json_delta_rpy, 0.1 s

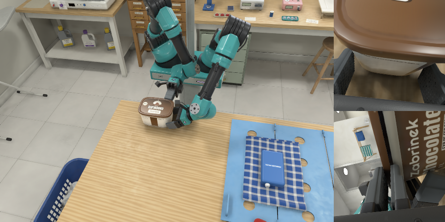R 544 24 99, 99 -6 -14, -14 0 -99, 8. L 609 54 28, 4 -89 -46, -100 -4 -1, 91. Camera 1467 363 1015, -65 -25 -71, -29 95 -7

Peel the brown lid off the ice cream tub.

{"right": {"position": {"x": 2.1, "y": 0.2, "z": 1.8}, "rotation": {"roll": 0.0, "pitch": -1.1, "yaw": -0.1}, "grip": 0.00}, "left": {"grip": 0.86}}
